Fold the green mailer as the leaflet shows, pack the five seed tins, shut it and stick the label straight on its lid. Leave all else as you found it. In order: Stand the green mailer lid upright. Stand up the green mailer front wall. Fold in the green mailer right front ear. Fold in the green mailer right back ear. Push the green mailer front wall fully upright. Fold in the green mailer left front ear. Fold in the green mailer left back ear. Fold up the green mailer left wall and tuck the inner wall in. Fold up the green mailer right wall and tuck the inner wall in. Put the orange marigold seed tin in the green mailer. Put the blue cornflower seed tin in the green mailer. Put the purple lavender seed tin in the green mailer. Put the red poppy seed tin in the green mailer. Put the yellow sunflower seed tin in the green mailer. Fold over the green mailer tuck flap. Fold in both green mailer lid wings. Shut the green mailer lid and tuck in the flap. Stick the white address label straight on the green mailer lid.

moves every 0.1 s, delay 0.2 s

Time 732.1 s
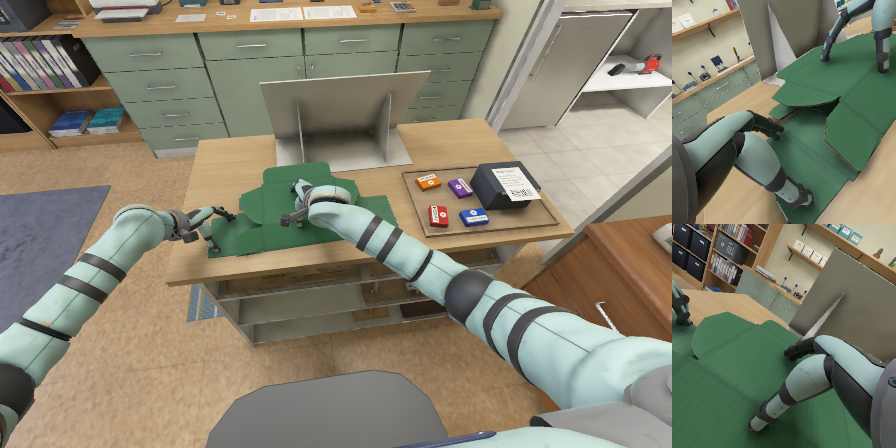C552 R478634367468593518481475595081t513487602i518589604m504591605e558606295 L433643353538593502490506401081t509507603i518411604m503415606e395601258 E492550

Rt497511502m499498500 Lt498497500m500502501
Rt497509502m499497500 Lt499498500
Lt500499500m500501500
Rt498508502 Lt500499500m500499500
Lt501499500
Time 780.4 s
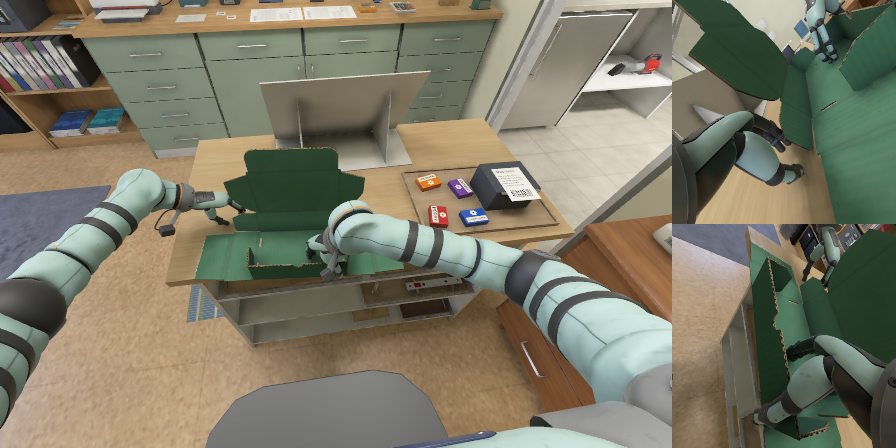C552 R496641330514598488428518567081t513495603i518589604m503591605e578599301 L436641363522597511413524458028t513481604i517440606m504441605e403587281 E492550

L499500500
Rm503503502
hold
Rm503502502
hold
hold
L499499501
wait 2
Rm503502501 L501501493499512502500
L502501485499521504500
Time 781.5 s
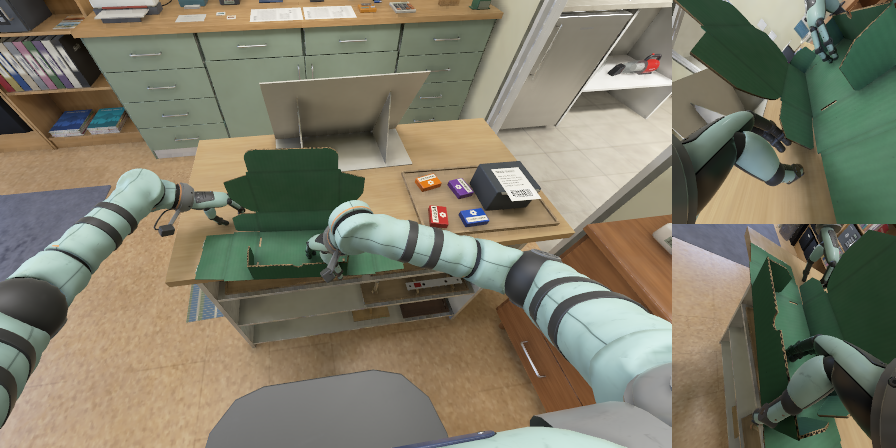C552 R496641330514598488428518567081t513495603i518589604m503590606e578599301 L436641363522597511413524458028t513481604i517440606m504441605e403587281 E492550

R501510498 L502498480502515504500
L502497476506506504500
L504497473510501505500
L509498474512500505500e472506466
L515499477510500505500i501501499
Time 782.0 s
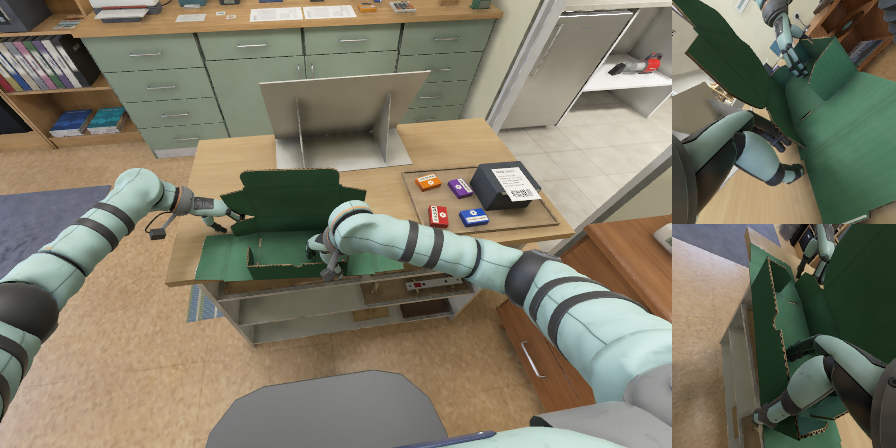C552 R496641330513598488428518567081t513495603i518589604m504590605e578599300 L437641353516598512404519478028t513481604i517440606m504441605e395589273 E492550

Rt501500500m502502500 L520501482507499505500
L523501488506499505500i501500500
L526501492506500504500m500499500
L526500498505500503500
Rm503502502 L524499503504499502500
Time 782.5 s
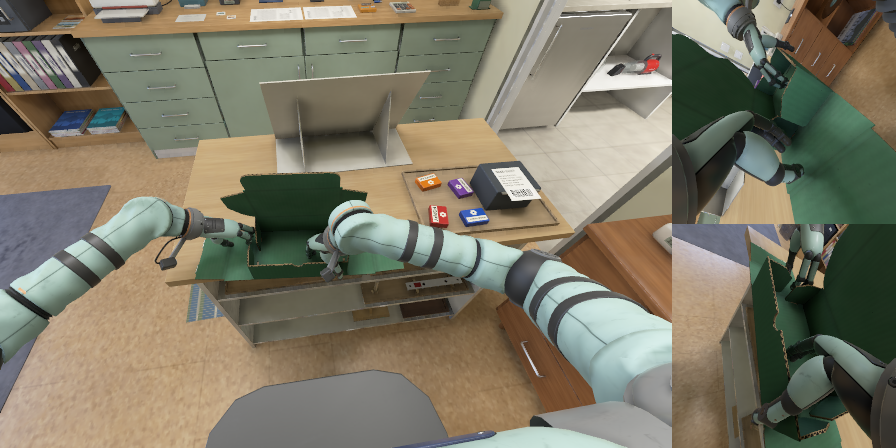C552 R496641330514598488428518567081t514494603i518589604m503590604e578599301 L447641344506596529403512479028t513481604i518441605m504441605e390591265 E492550

Rt499501500 L520500507503499501500m500499501
L516501510503500500500
L512501511m500499501
Rm503501502 L509500510
L505501508m500499500
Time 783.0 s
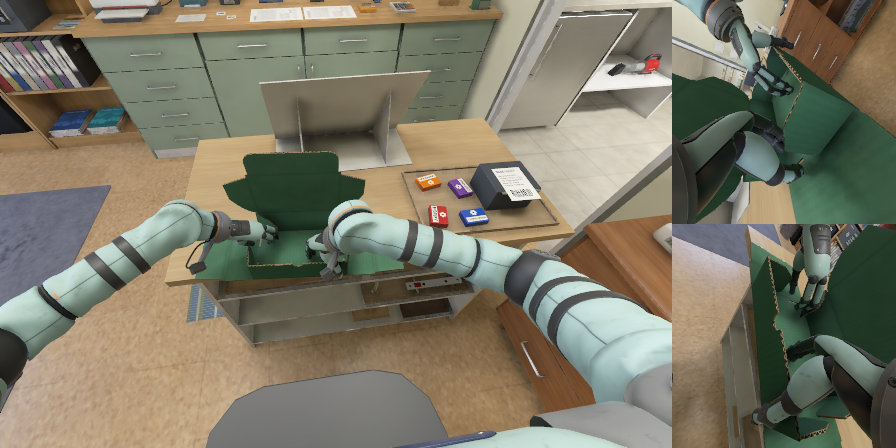C552 R496641330514598488428518567081t514495603i518589604m503590604e578598301 L458642347503594535403511479028t513481604i518441605m504441606e396593269 E492550

L502500505
Rm502501503 L496498496
L489497487
L482497485498500500500
L478498488496500500500
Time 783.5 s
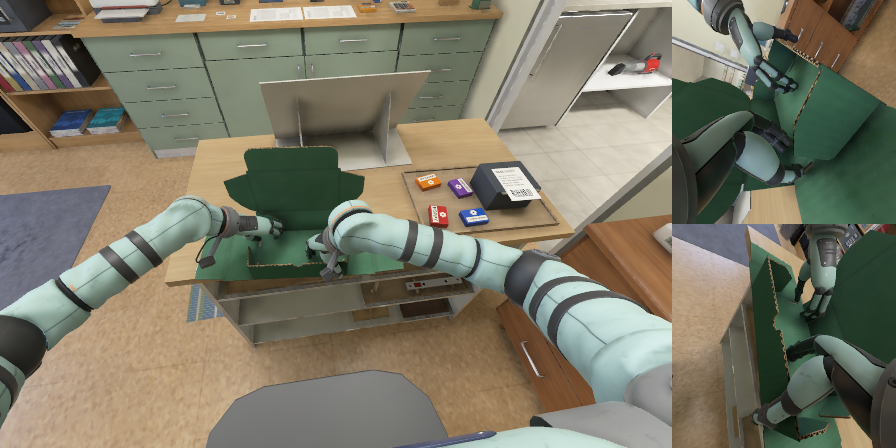C552 R496641330514598488428518567081t514495603i518589604m504590605e578598301 L459642348503594535403511479028t513481604i518441605m504440606e395593268 E492550

Rt499500500 L475499494495501498500
L475499500495501496500
L475498505495501496500
Rm503502501 L476497506496501496500
L474488498498500492500
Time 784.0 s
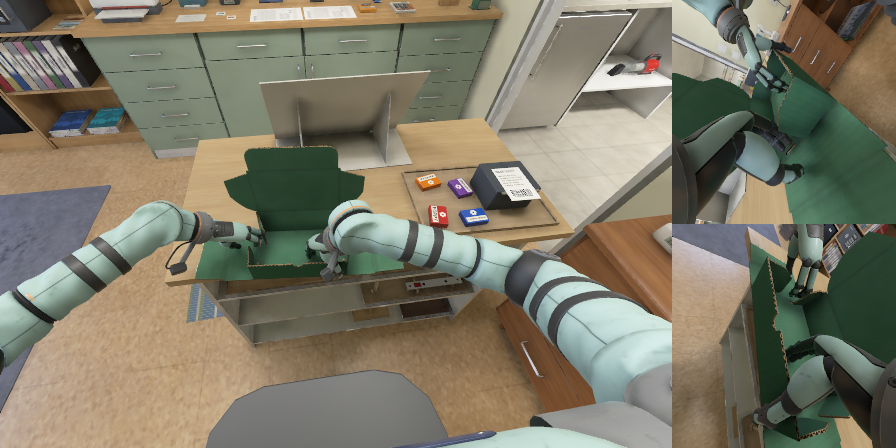C552 R496641330513598489428518567081t513494603i518589604m503590606e579598301 L446641344507596528403513479028t513481604i518441605m504440606e389590265 E492550

L472480488499499486500
L474479480497494483500
L480482476493489483500
Rm503502501 L485486476491488484500
L489489479492489486500
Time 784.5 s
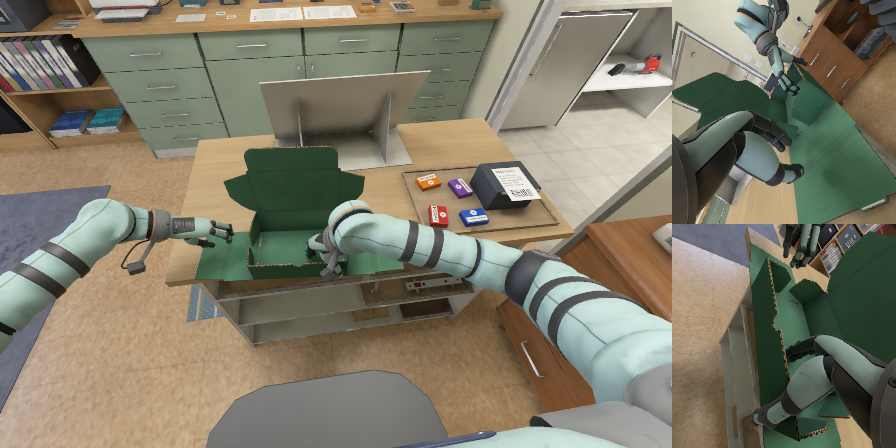C552 R496641330513598489428518567081t513494603i518589604m503590606e579598301 L433633338526593524410533472028t513481604i518441605m504440606e382588253 E492550

L494494487495494492500
L498498496498498497500
hold
hold
Rm503501500
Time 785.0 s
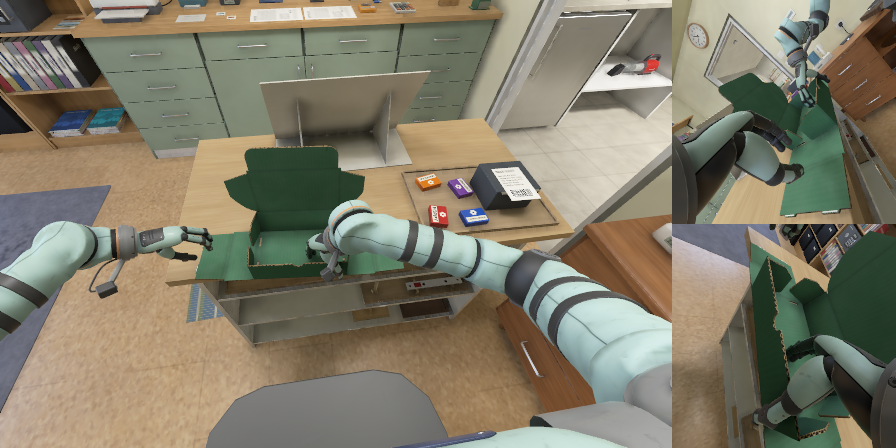C552 R496641330514598489428518567081t513494603i518589604m503590605e579599301 L429629331538590520420544458028t513481604i518441605m504440606e379588245 E492550

hold
hold
Rm503501502
hold
R501509497496499497500 L500499497501499499500t500505500i500495500m500496499
L498500490502495497500t500510500i500489500m500490499
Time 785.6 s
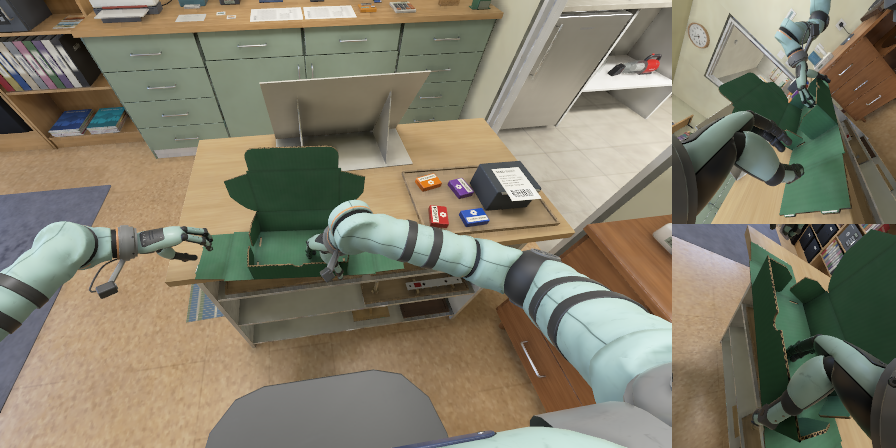C552 R496641330514598488428518567081t513494603i518589604m503590604e578598301 L430629331539590520420544458028t513481604i518441605m504440606e379588245 E492550

L496501483503492496500t500515500i499485500m500485500
L495502477504490495500t500517500i499483500m500483500
Rm503501503 L495503474505489493500t500516500i500482499m500482500
L495503474505488493500t500515499m500485500
R502509498 L496505475505488493500e509510457
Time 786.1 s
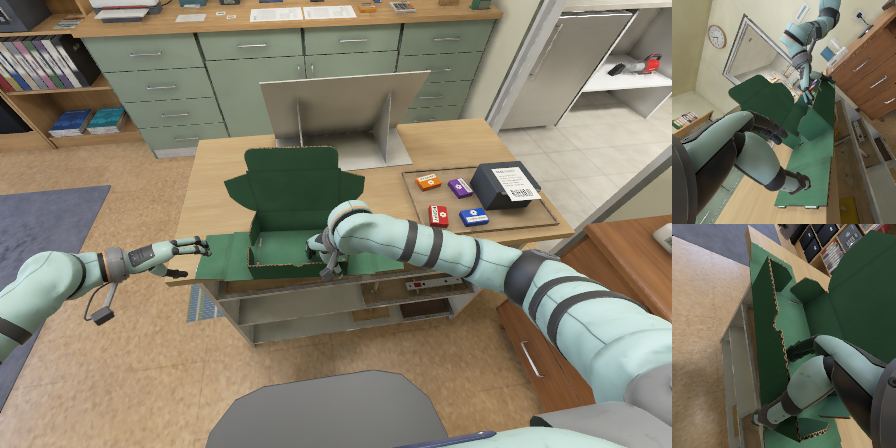C552 R496641330514598488428518567081t513494603i518589604m503590605e578598301 L428630321542585532432553450068t513501605i518419606m503420605e379591228 E492550

L499508476505488493500i500496499
L502513479506488493500
Rt500501500 L506517483507489493500t500501500
L509520486507490494500
L510522488507490495500
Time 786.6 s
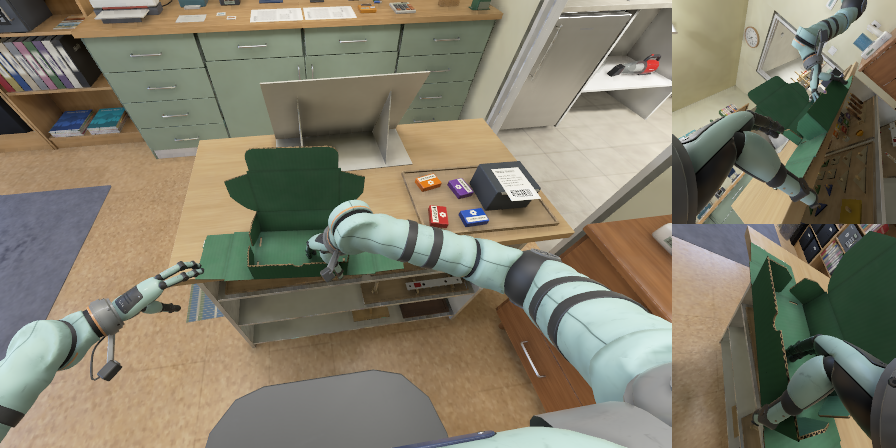C552 R496641330514598489428518567081t513494603i518589604m503590606e579598301 L428636309543575551451566443081t513510603i518411604m503410605e390601206 E492550

R501510498 L510523490507491495500
Rm504501501 L510523493505493496500
L509523497503494497500
Rm504500501 L508523500
L506522502
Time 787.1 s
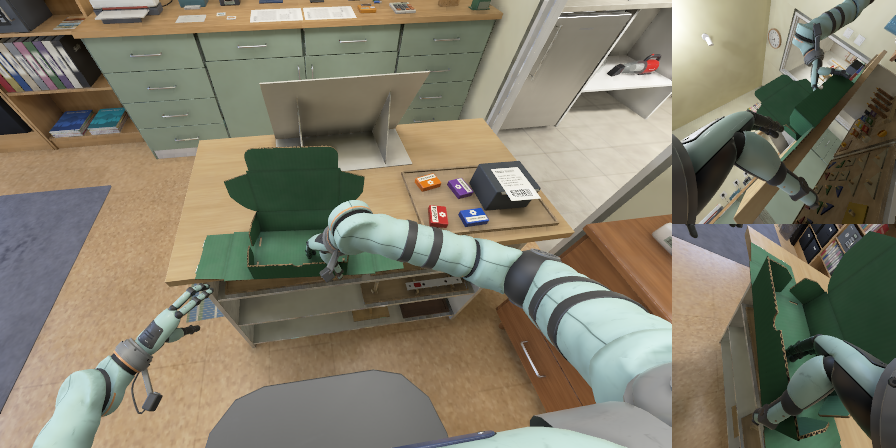C552 R496641330514598489428518567081t513495603i518589604m503590605e578599301 L433648305540565565466576445081t513511603i518411604m503410605e413614197 E492550

L505520504500500500500e508506509
L504518504
L503515503
L504512506
L505507515
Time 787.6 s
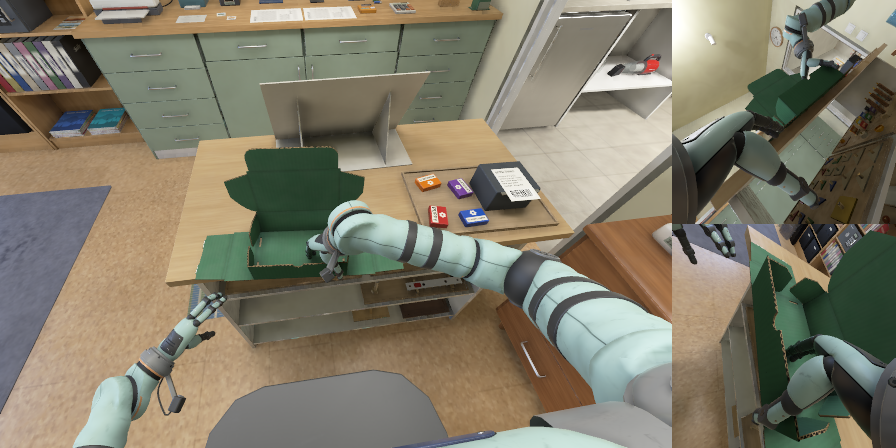C552 R496642330514598489428518567081t513495603i518589604m503590605e578599301 L436659306540564566467577445081t513511603i518411604m503410605e419618202 E492550

Rt500500501m504499502 L504502521
L503497520
L501493516
L498487510
L496483507499503501500
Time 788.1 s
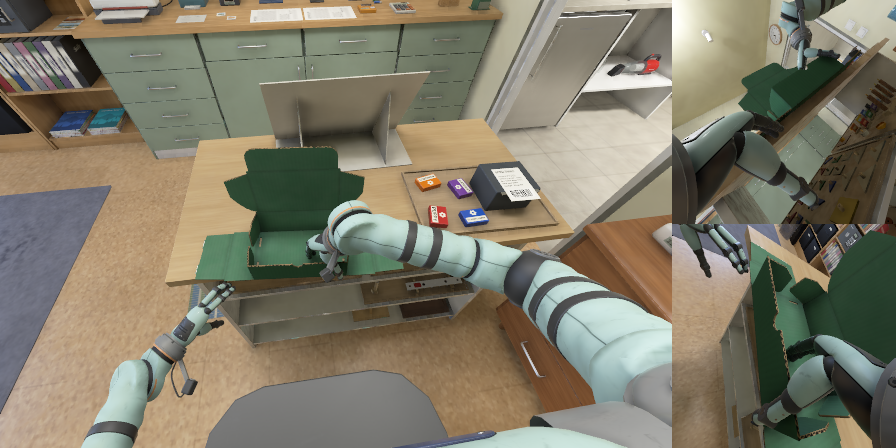C552 R496642330514598489428518567081t513494604i518589604m504590605e578599301 L438659314540564566467577445081t513511603i518411604m504411606e419621209 E492550

L494480511497511502500
Rt500501500 L494479516494519504500
Rt500500499 L493477520490525509500m499497499e439469545
Rm503498501 L494475520487525513500m499496499e439459552
L497474517485520517500
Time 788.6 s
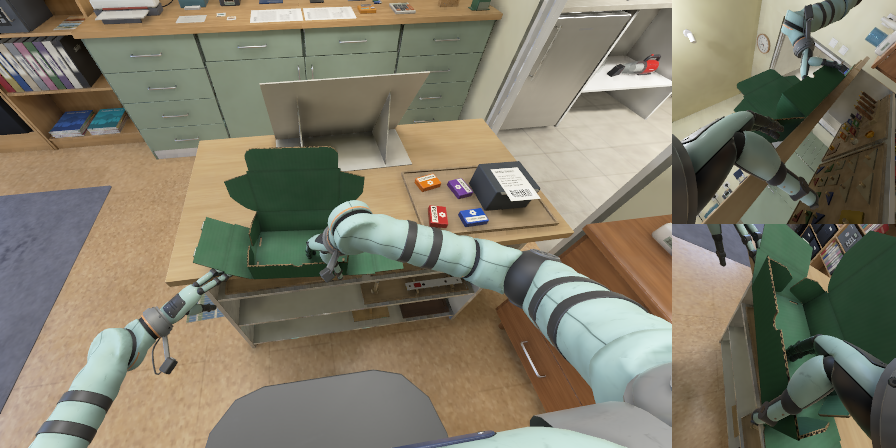C552 R496642330514598489428518567081t514494604i518589604m503591605e578599301 L436649321549572548448569450081t513511603i518411604m504412606e399612221 E492550

Rm503499502 L500475513486514519500
L503478510487509519500
L504482507490505516500m500499499
hold
Rt499500500 L500496501499501502500
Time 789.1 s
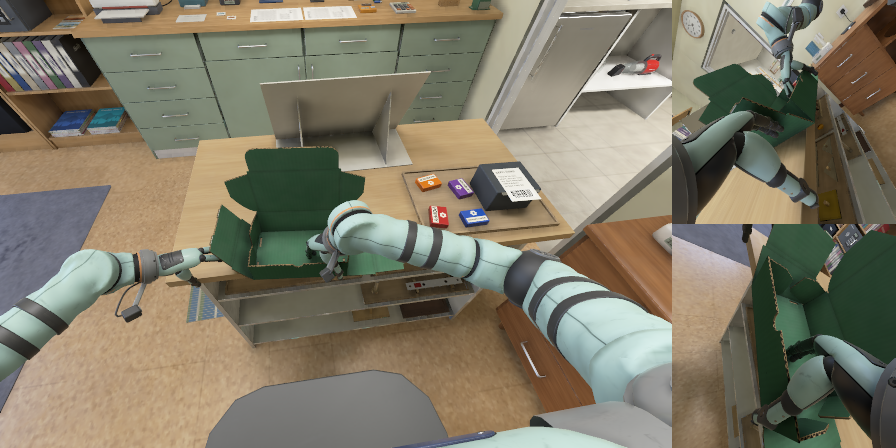C552 R496642330514598488428518567081t514494603i518589604m503589605e578599301 L435639326530594517419535453081t513511603i518411604m503410605e379589243 E492550

hold
Lm501500500
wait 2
L501499500
L501499501t500499500i500503501m501502500
L503498512502512499500t500495501i500509501m500506500
L506496527506528496500t500494501i500509501m500506500
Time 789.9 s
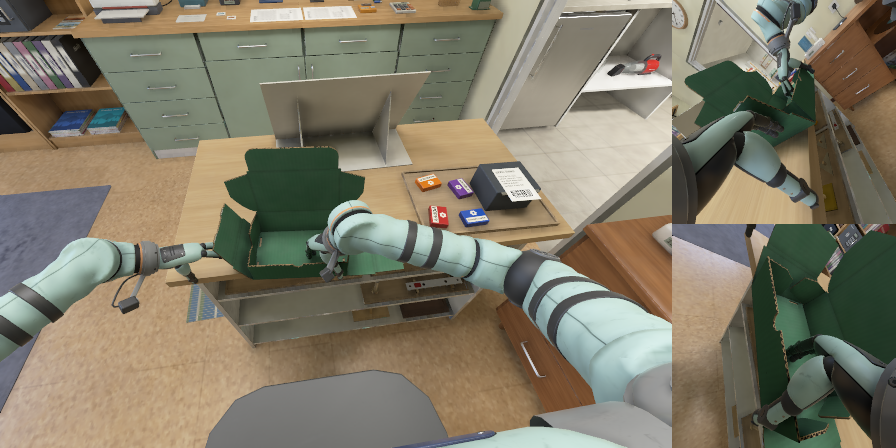C552 R496642330514598488428518567081t513494603i518589604m503589605e578599301 L435638326528594516418533453081t513511603i518411604m503410605e379588244 E492550

L511494532509529495500t500491501i500507500m500506500
L516492529509521496500i500506500m500506500
Rm504500502 L517480522509511498500t500494500i500506500m500506500
L517465514509502500500t500495500i500506500m500505500
L521467509509497500500t500495500i500506500m500505500
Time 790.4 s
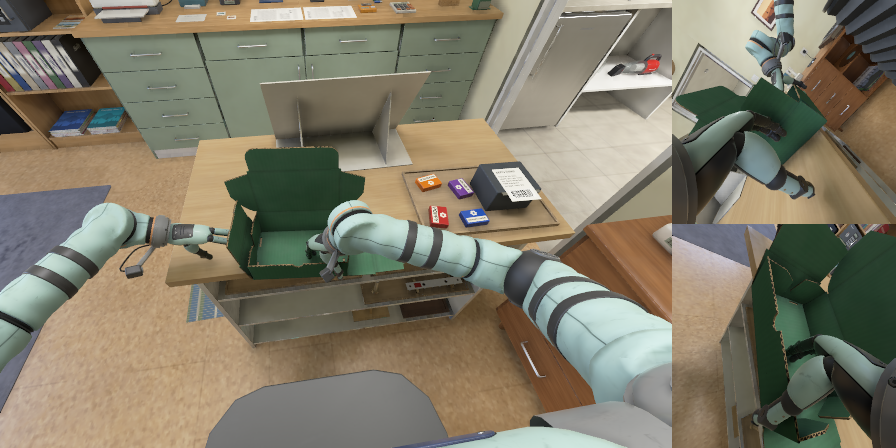C552 R496642330514598489428518567081t513494603i518589604m504589605e578599300 L440635338541590515410542492066t513501605i518423605m504422605e390592263 E492550

Rm503501502 L527482508508496500500t500495500i500506500m500505500
L528497507507496500500t500495500i500506500m500505500
Rt500498501 L524508507507497500500t500495500i500505500m500505500
Rt500496500 L521517507506497497500t500495500i500504501m500505500
L517521506505497494500t500495500i500503501m500505500
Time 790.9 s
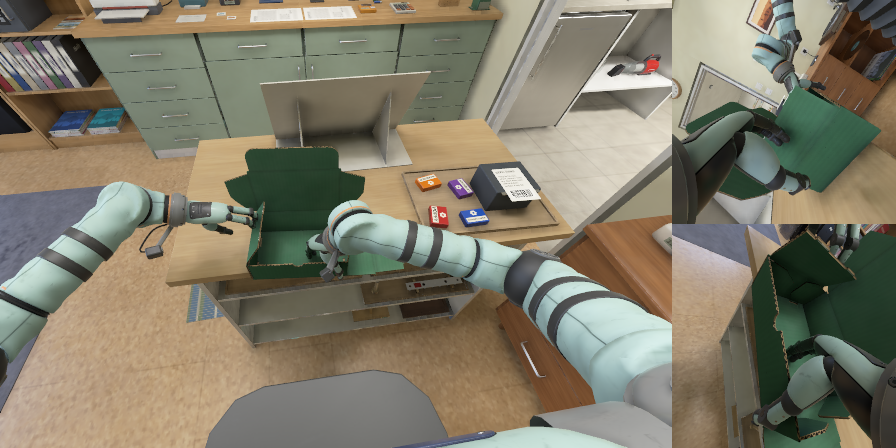C552 R496642330514598489428518567081t513494603i518589604m503589605e578599301 L453625344539587530410542494047t513494604i518437605m504430605e392594264 E492550

L511521504504498497500t500495500i500503501m500505500
L504519503504498503500t500495500i500504500m500505500e506507498
Rt499499500 L501517502504498507500t500499500i500501500m500504500
Rm504501502 L501513503504498509500t501500500m500504500
L500512503504498510500m500504500
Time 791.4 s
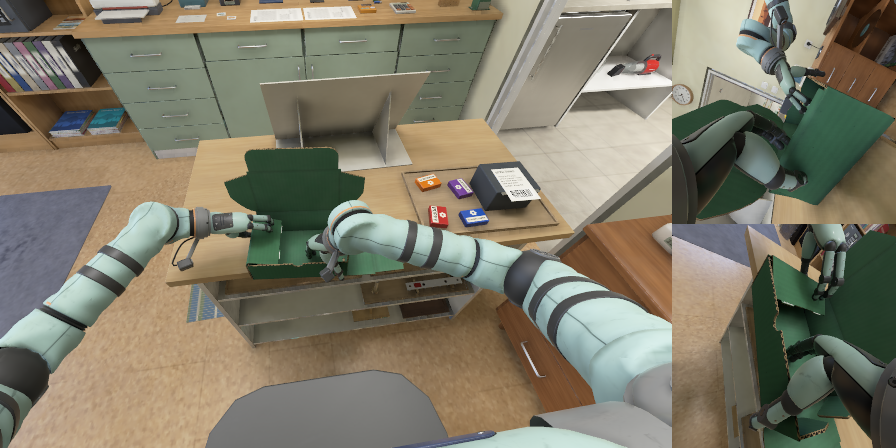C552 R496642330514598489428518567081t513490603i518589604m503590605e578599301 L458634347539583540411545495038t512489604i518440606m504438605e398600263 E492550

L499511503504497510500t501496500i500504499m499500500
L497512502505497511500t501491500i500507499m500502500
Rm504499501 L496512503505498511500
Rm504498501 L496513504505498511500
Rm504497501 L495514504506498512500t500494499
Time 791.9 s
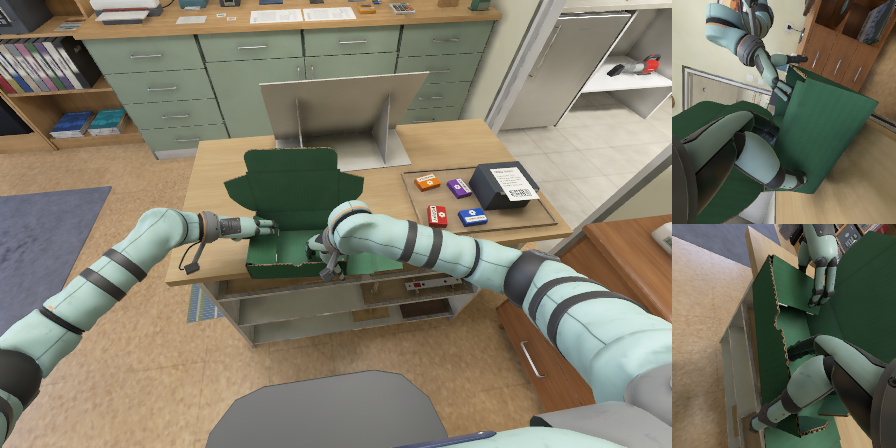C552 R496642331514598489428518567081t512489603i518589604m503592606e578599302 L458636348523583550405530494040t513488605i517434605m503437605e395599263 E492550

L494514504507498512500
Rm504495502 L494515504507497511500
L493515503507497511500
Rm503494502 L492515503507498511500
Rm503493502 L491515504506499510500m501506499
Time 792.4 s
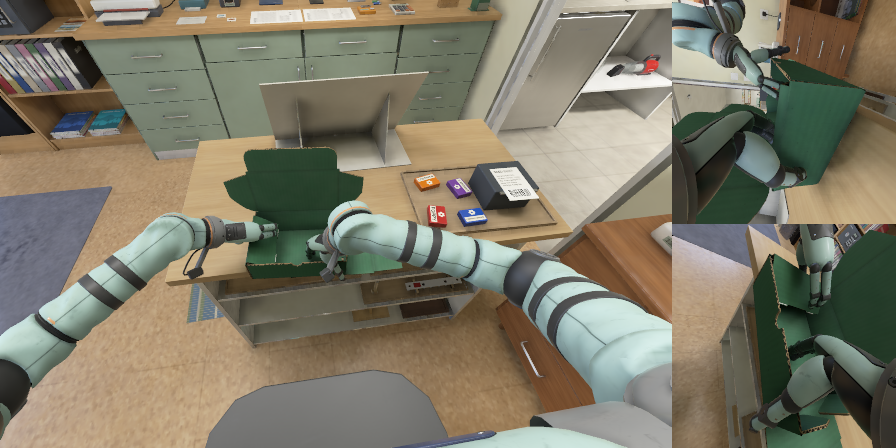C552 R496642331514598489428518567081t512489603i518589604m503593604e577599302 L457636349509577563401516494041t513486604i515431605m503435606e393600260 E492550

Rm503492503 L490514504505498509500
L489513505503498509500
Rm503491503 L489512505500499508500
Rt500501500m503490503 L489512506
hold
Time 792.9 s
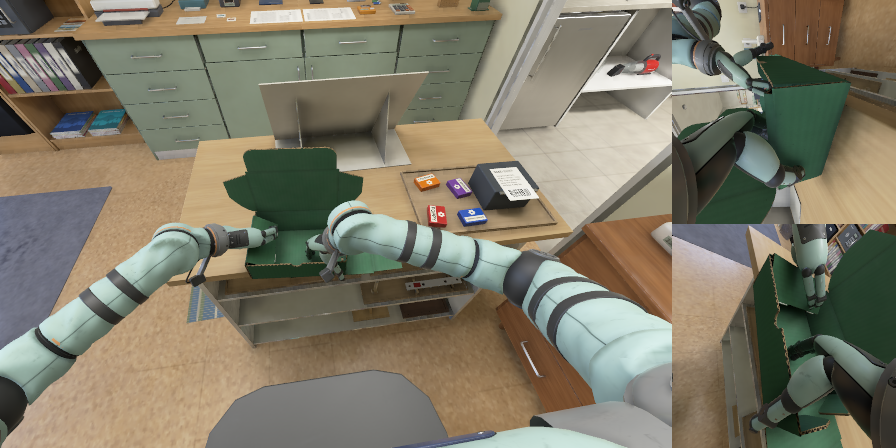C552 R496642331514598488428518567081t513489603i518589604m503593604e577599302 L456636348501569572400507495041t513483604i514427605m503433606e393601257 E492550

Rm503489503
hold
Rm503488504
hold
Rm503487504
hold
Rt501501500m503486503
hold
Rt500501500m503486503 L491512505498498503500i502517499
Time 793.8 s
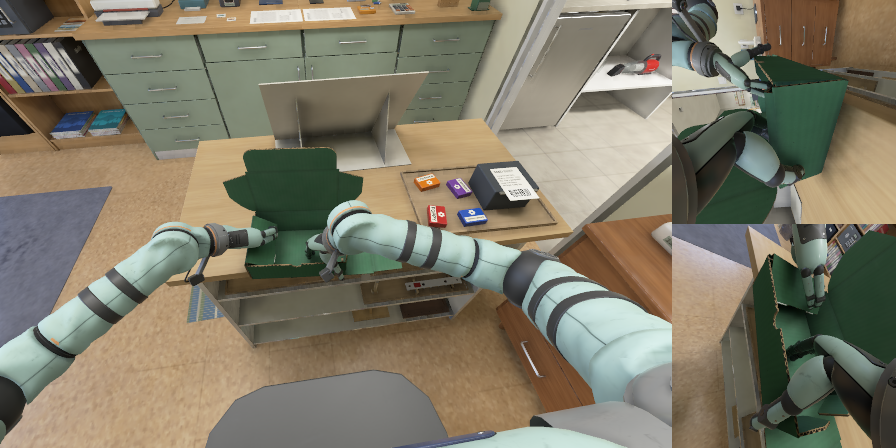C552 R496642331514598489428518567081t514491603i518589604m503592605e577599302 L456636348501570572400506495041t513483604i514427605m503432606e393601257 E492550

Rt500502500m503485503 L492508505498498500500t500501500i502514499m501506498
Rt500503501 L494505504499498496500t500504501i502510500m501503499
Rm503485503 L497501503499499494500t500505501i502506500m501501499
R501506497t500503501 L499498502499499492500
R502491494 L501495500500499491500t500502500i502506500m500499500
R504473491 L503493499501500492500i502506500
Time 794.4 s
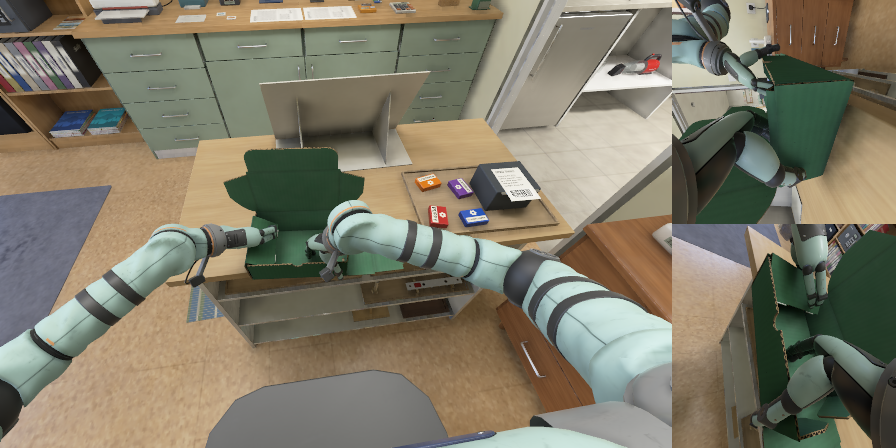C552 R496641330514598488428518567081t514492604i518589604m504589605e578598301 L457635347508570571402517494042t513487605i516430605m504434605e393601255 E492550

R507455493t499499500m499502500 L503495498501500496500i502505500
R512450496497501502500t499496499m498510498 Li502504500
R520464502494508513500t499495499m498511497 Li501504500
R528480507490515524500m498507498
R534489510489517529500 L501499499t499498500
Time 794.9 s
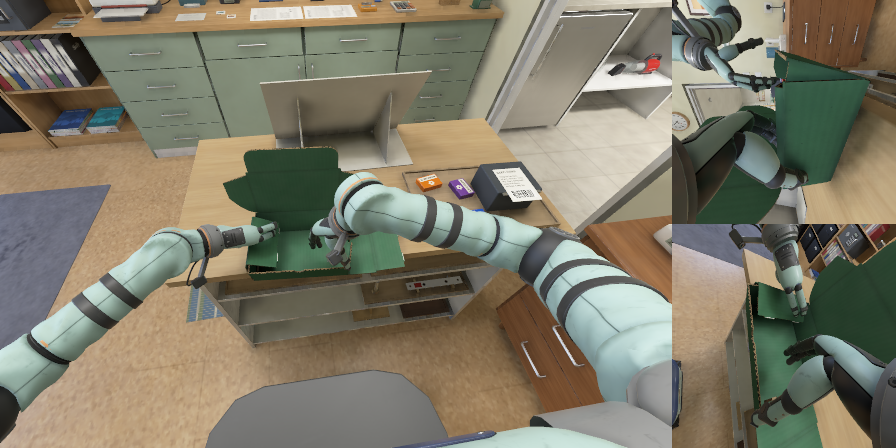C552 R502623328507598481430518569081t513491603i518589604m505586606e587590303 L459633347513568572403525494043t513489605i519434605m504433605e394601253 E492550

R536493512489517530500 Lt499497500i500502500
R535498513489518530500m500501500e533518451
R530503512490518530500e521522450
R523510510492516531500e509526451 Lt499497499i499501500
R518516508493515532500e497530452 Lt499496499
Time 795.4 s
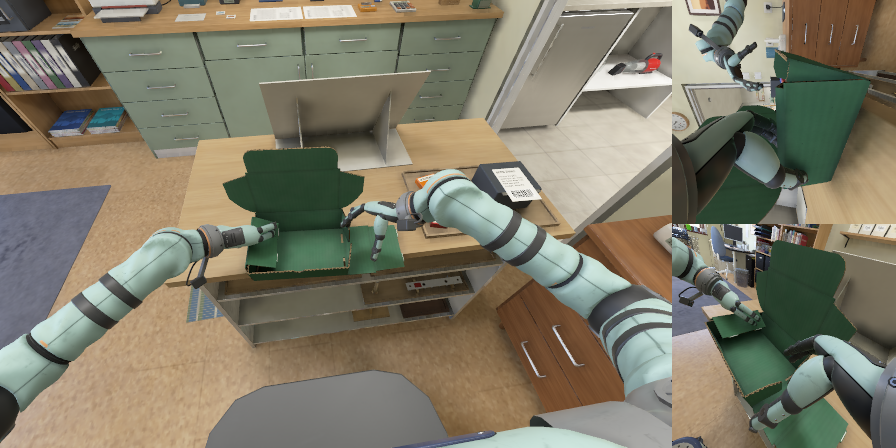C552 R517620334447579469451501587081t513489603i518589604m503590605e606599280 L458633347513568572403524494043t513489605i519434606m504433605e393601253 E492550

R514522507493515532500e483533455
R510526507493515532500e470536458
R509528507494515533500e457536462
R507526505494514530500 Lt500497500i500501499
R503515502497509517500
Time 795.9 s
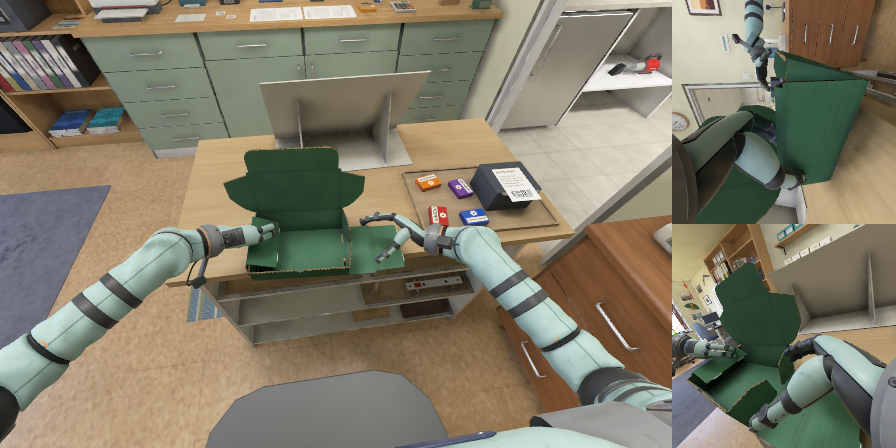C552 R522630339406529481478492597081t513489603i518589604m503590605e595616257 L458633347513568572403524494042t512488604i518434606m504433605e393601253 E492550

R501505500499504506500
hold
R501499499 Li500502500
hold
Lt500498500
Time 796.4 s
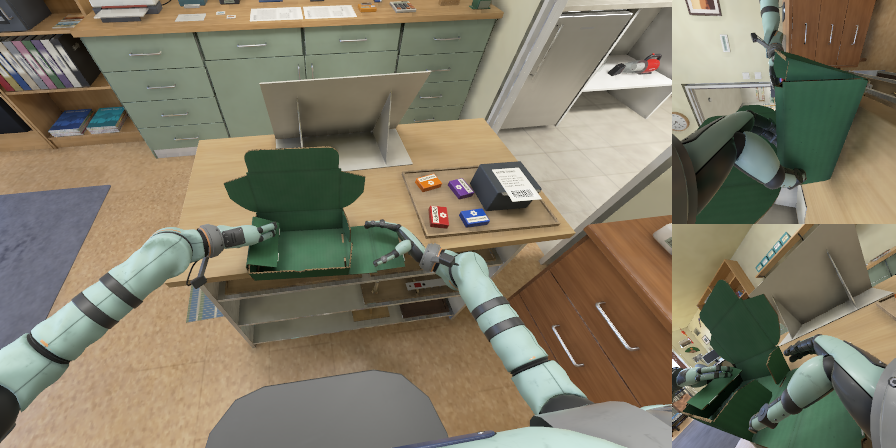C552 R523634340402513488487493599081t513489603i518589604m503590605e587620253 L458633347513568572403524494041t512487604i518433605m504433605e393601254 E492550

R500498498 L501499498
Lt501499500
L501498498
hold
Li500502501
hold
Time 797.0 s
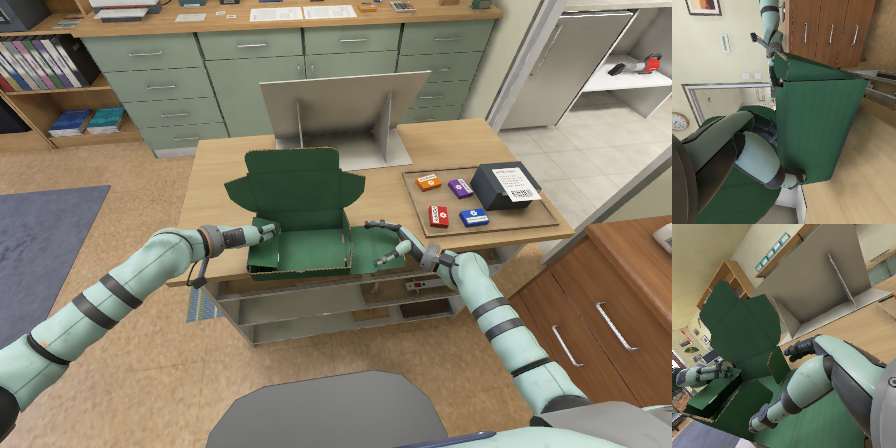C552 R523634340402514488487493599081t513489603i518589604m503590605e588620253 L459633347513568572403524494042t513488604i518433605m504433605e393601253 E492550

Rt500499500i500506498m500510498
Rt501491496i501511495m500515495
Rt502486493i502508496m500515494
Rt502487493i502507496m500515493
Ri502508495m500514492 Li501502499
Rt500497498i501509494m500511493 Lt500499501
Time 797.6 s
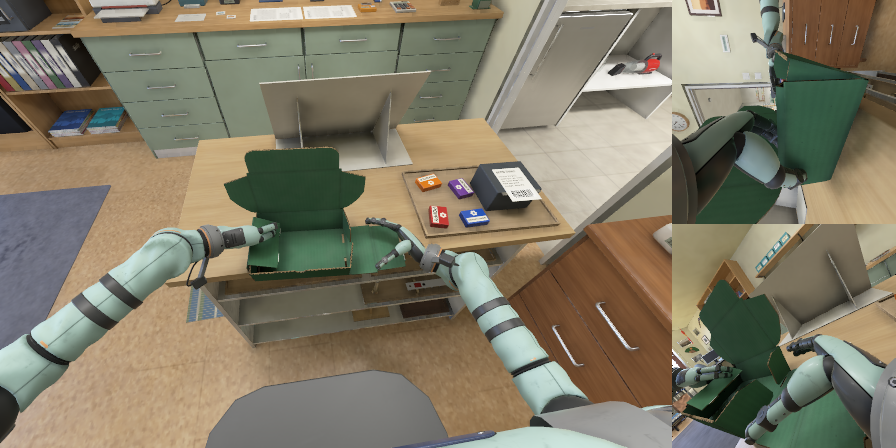C552 R523634340402514488487493599081t514477597i520598600m503607599e588620253 L459633346513568572403524494042t513488604i517433606m504433605e393601253 E492550

Ri501509494m500508495
Ri501509493m500505497
Ri501509492m500504498
Ri501507493m500504498 Li500502500
Ri501507492m500504498 Lt500498499
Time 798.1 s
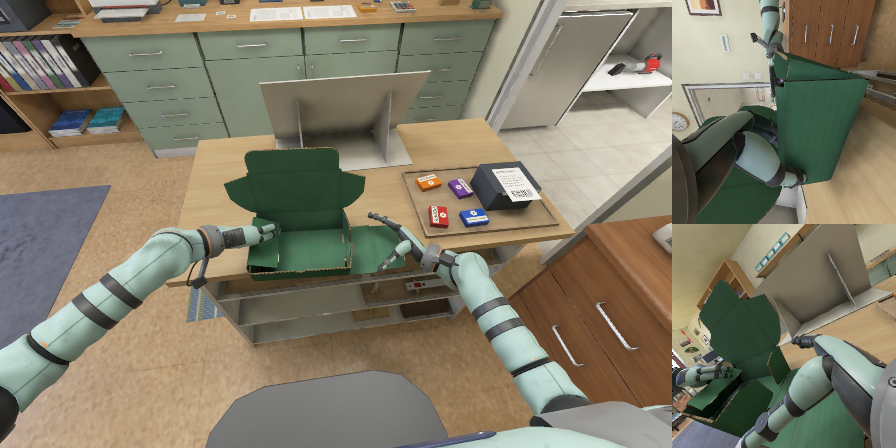C552 R523634340402514488487493599081t514474595i522613590m503620592e588620253 L459633347513568572403524494042t513488605i518434605m504433605e393601253 E492550

Ri501506494m500504498
Rm500504497
Ri499494506m500493506
Ri498492508m500488510 Li499502500
Ri498492508m500488509
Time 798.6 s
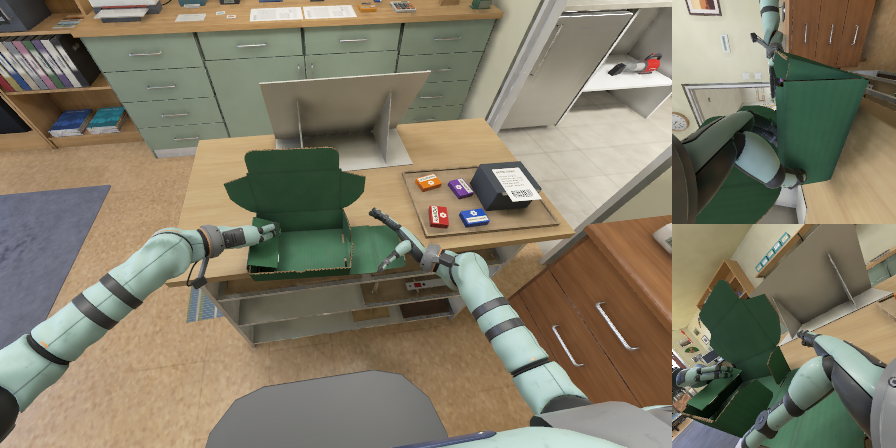C552 R523634340402514488487493599081t514474595i523619583m503625590e588620253 L459633347513568572403524494042t513488604i518434605m504433605e393601253 E492550

Ri498495505m500491506 Lt499498500
Ri499494505m500493503
Ri499491506m500494502
Ri499493505
Rm500498501 Lt500499500i501501500
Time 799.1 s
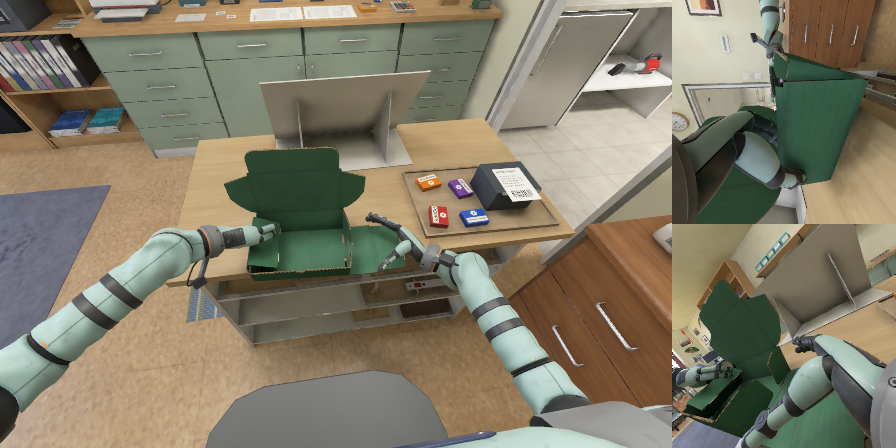C552 R523634340402514488487493599081t514474595i520607594m503609600e588620253 L459633346513568572403524494042t512488605i517434605m504433605e393601253 E492550

hold
hold
R488487499499501501500
R476476500498503503500
R471475499497503505500 L500499499
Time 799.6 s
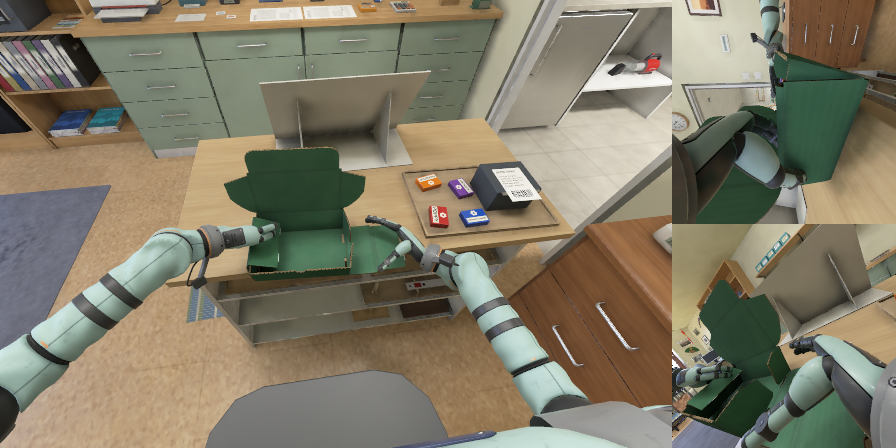C552 R521632340401513489488494599081t514474596i519603597m503607601e588620253 L459633347513568572403524494042t512488605i518433605m504433605e393601253 E492550

R470478499497503506500
R473488498497502505500
R479498498496500505500
R488504498493500503500
R496506498492500500500 Lt501498499
